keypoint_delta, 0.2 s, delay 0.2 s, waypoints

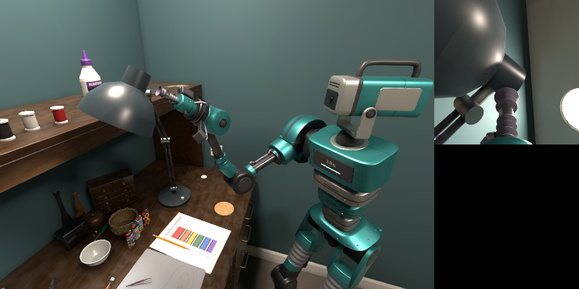R -130 82 466, -69 -54 -47, 72 -56 -41, 40. Camera 737, 0 42 91, 100 -1 0

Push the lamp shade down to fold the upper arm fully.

R498501502501499498501499498
